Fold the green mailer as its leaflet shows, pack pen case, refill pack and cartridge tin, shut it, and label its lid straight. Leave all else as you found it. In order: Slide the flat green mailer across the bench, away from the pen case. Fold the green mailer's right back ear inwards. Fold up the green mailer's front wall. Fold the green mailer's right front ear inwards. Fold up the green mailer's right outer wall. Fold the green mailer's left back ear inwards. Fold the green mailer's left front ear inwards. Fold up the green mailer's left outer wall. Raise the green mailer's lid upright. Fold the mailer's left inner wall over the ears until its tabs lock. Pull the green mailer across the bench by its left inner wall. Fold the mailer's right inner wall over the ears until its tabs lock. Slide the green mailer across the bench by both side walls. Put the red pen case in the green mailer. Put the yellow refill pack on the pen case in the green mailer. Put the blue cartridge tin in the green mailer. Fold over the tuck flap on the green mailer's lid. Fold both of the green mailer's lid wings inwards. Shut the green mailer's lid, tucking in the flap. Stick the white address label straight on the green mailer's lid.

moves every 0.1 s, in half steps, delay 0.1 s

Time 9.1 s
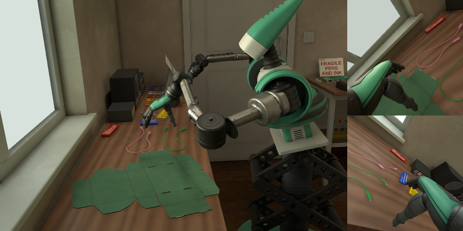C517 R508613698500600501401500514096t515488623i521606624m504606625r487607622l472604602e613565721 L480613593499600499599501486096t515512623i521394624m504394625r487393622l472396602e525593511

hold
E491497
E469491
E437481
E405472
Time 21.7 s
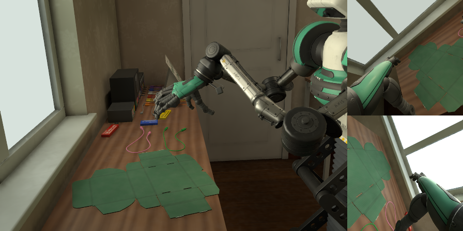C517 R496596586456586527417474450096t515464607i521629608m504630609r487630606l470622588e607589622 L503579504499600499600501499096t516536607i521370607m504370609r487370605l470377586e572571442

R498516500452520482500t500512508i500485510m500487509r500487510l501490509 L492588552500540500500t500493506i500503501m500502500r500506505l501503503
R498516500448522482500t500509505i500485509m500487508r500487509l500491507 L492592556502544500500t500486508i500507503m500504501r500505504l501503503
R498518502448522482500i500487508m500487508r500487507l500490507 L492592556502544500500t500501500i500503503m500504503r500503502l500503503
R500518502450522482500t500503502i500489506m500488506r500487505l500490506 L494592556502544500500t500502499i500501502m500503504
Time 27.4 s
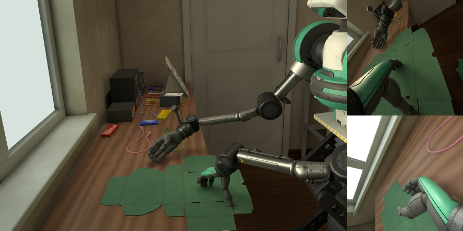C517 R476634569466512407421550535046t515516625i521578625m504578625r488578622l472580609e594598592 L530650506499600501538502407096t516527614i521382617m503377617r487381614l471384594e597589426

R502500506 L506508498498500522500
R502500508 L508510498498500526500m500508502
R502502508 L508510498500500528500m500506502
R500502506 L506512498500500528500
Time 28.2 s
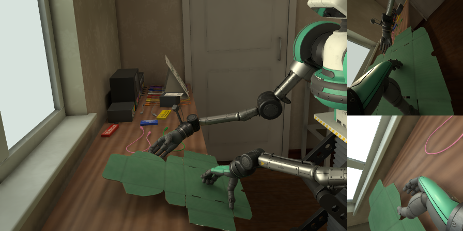C517 R477634571466512407421550535046t515516625i521578625m504578625r488578622l472580609e594598593 L530650506465594500535513407096t516525616i521382617m505383618r487381614l471384594e608592421

R498502440e510510486
R498500426e510510488
R498500430e506506492 L496506498500502496500m500503502
R500500456e504502496 L494506498500502484500
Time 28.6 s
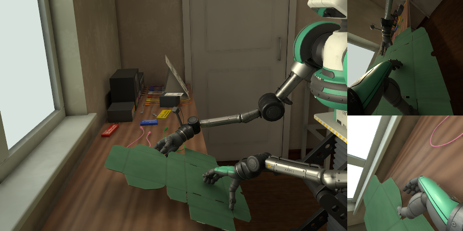C517 R477634561466512407421550535046t515516625i521578625m504578625r488578622l472580609e596600591 L531650506457591500534516407096t515524615i521382617m504382618r487381614l471384594e611593421

R502498486500498502500 L492506498500500470500
R504498500502496504500 L492506498500500462500t499499501m500502501
R504498502502496504500 L492508498500500460500m500502501
R504496502502496504500 L492508498500500460500t499499501
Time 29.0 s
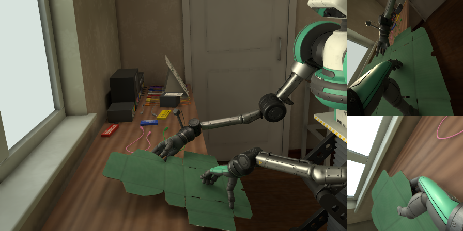C517 R478634556467512406420548535047t515516625i521578625m504578625r488578622l472580609e597600591 L530650506475597500536510407096t515524616i521382617m504382618r487381614l471384594e604590421

R506490502502494506500 L494510498498502460500
R518472506504486512500 L498514498496502474500
R532456508506478520500i501497500 L502518500t500501500m500501502
R540454508506476524500i501496500
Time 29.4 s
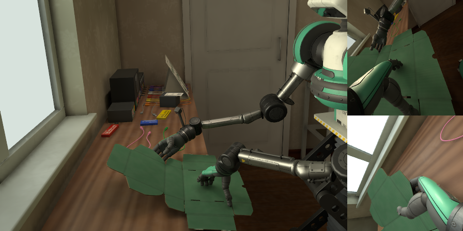C517 R480631556472513405415543531048t515516625i520580625m504578625r488578622l472580609e598601592 L530649506497600503537504407096t514523616i521382617m504382617r487381614l471384594e597588425

R542460508506474526500i501495500 Lm500500502
R542468508504474526500 Lt501501499
R544474508502474526500i500495500 L502518498492500492500
R546480508502474526500i500495500 Lm500499502
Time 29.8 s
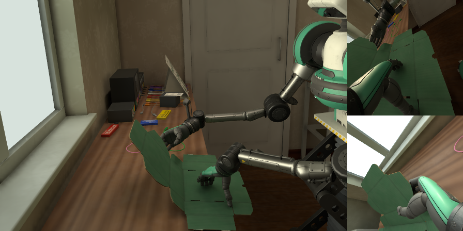C517 R490622557488513402405526515048t515516625i521579626m504578625r488578622l472580609e603602596 L530649507497600503537504407096t514524616i521382617m504383617r487381614l471384594e597588425

R548484508502474526500
R550488508500474524500i501495499 Lt502501500
R552494506498474524500 Lm499498502
R556502506496474524500
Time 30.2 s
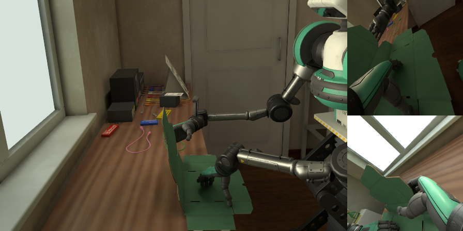C517 R502619559505514401400507496046t515516625i521577626m504578625r488578622l472580609e606603598 L530649507498600503537503407096t514524616i521382617m505382618r487381614l471384594e597588425

R562508506496476522500i500498500
R570514502498484514500
R572518500 L504516496496498496500m498502501
R546514500i499500500 Lt503500500
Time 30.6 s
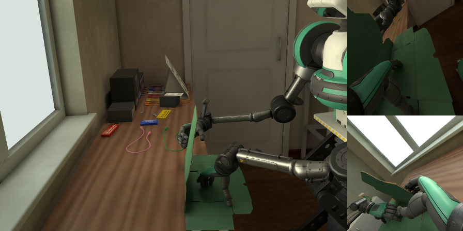C517 R516620560518514403402492480046t515516625i522576625m504578625r488579622l472580609e612605599 L530649507498600502536502407096t514525616i521382617m505379618r487381614l471384594e597588426

R510504500i499502500 Lm498503501
R460492500i500503500r500497499
R424484498500502498500r500496499 Lt504500500m498505502
R424484496502510490500 Lt505500500
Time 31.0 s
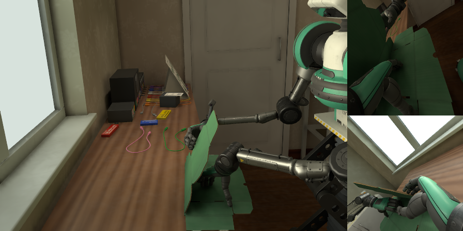C517 R519621560519514403402491480046t515516625i521576625m504578625r487580622l472580609e614606599 L530650507499600501537502407096t514525616i521382617m504378617r487381614l471384594e596588426

R440490494502518482500 Lm498505502
R448498494502524478500r500501500e492496504 Lm498506502
R450502494502524476500
R450508494502524474500 Lm498507502
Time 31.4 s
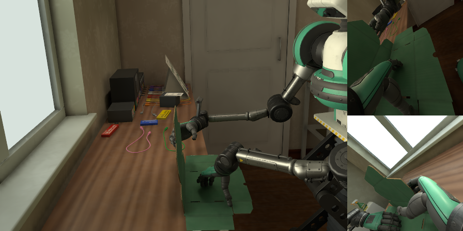C517 R504619559509513401400502491047t515516625i521578625m504578625r487577621l472580609e606603599 L530650507499600501536502407096t515525615i521382617m504379617r487381614l471384594e596588426

R454510498500524476500
R472512524500516486500 Lm498508503
R490514554i499499500 Lt504499500
R498516570 Lt504499500m498508503
